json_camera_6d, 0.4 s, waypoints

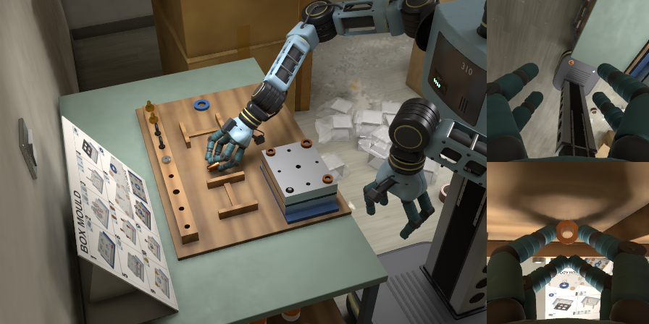R -77 -3 1465, -64 74 22, 46 59 -66, 19, tips 19 -18 131, 19 17 131, -19 8 128, -19 -7 127. L 283 101 1037, 4 73 69, -65 -50 57, 61, tips 19 39 131, 19 -39 131, -19 -38 131, -19 38 131. Base. Camera 1037, -4 -73 -68
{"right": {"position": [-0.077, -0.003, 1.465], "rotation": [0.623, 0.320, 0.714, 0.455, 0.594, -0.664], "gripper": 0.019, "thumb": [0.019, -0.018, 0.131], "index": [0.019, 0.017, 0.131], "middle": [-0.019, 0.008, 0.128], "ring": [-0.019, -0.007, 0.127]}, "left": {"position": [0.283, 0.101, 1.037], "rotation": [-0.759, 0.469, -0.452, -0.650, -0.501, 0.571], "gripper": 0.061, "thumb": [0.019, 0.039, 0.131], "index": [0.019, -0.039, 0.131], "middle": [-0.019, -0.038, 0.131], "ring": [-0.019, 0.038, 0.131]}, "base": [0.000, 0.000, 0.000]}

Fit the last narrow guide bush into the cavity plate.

{"right": {"position": [-0.078, -0.016, 1.452], "rotation": [0.624, 0.311, 0.717, 0.463, 0.592, -0.660], "gripper": 0.004, "thumb": [0.019, -0.011, 0.129], "index": [0.019, 0.005, 0.127], "middle": [-0.019, 0.007, 0.127], "ring": [-0.019, -0.006, 0.127]}, "left": {"position": [0.283, 0.101, 1.037], "rotation": [-0.759, 0.469, -0.452, -0.650, -0.502, 0.570], "gripper": 0.061, "thumb": [0.019, 0.039, 0.131], "index": [0.019, -0.039, 0.131], "middle": [-0.019, -0.038, 0.131], "ring": [-0.019, 0.038, 0.131]}, "base": [0.000, 0.000, 0.000]}
